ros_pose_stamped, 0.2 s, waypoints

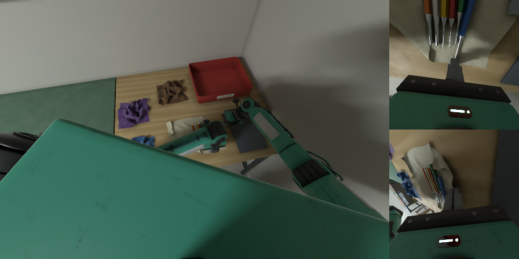R 547 18 27, -32 56 -76, 38 -66 -64, 2. L 410 24 18, 0 1 -100, 49 -87 -1, 0. Base. Head 18 62. Camera 116 20 779, 44 15 -88, 31 -95 0
right_pose: {position: {x: 0.5469, y: 0.0178, z: 0.0271}, orientation: {x: -0.908, y: -0.243, z: 0.085, w: 0.332}}
right_gripper: {position: 0.0016}
left_pose: {position: {x: 0.4101, y: 0.0245, z: 0.0182}, orientation: {x: -0.967, y: -0.255, z: 0.001, w: 0.007}}
left_gripper: {position: 0.0000}
base: {forward: 0.0000, left: 0.0000, turn_left: 0.000}
head: {pan: 0.315, tilt: 1.082}

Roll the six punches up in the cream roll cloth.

right_pose: {position: {x: 0.5470, y: 0.0175, z: 0.0273}, orientation: {x: -0.908, y: -0.242, z: 0.086, w: 0.332}}
right_gripper: {position: 0.0009}
left_pose: {position: {x: 0.4182, y: 0.0290, z: 0.0178}, orientation: {x: -0.967, y: -0.255, z: 0.001, w: 0.007}}
head: {pan: 0.313, tilt: 1.083}
